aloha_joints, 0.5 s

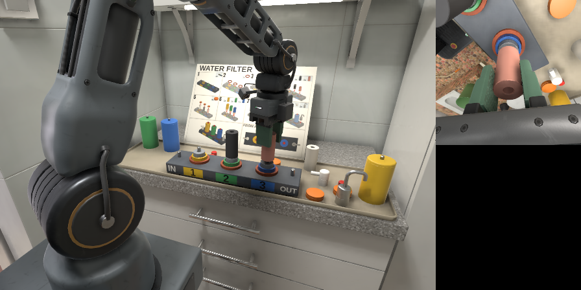R joints 25 14 108 0 58 -90, 438 -172 130, 1 0 -100, 91 -42 0, 30. Torso joints 404. Camera -133 -261 364, 85 33 -40, 36 -93 -2
[0.431, 0.238, 1.883, 0.008, 1.017, -1.570, 0.32, 0.404]

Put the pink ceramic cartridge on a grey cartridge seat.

[0.431, 0.250, 1.897, 0.008, 0.989, -1.570, 0.43, 0.404]
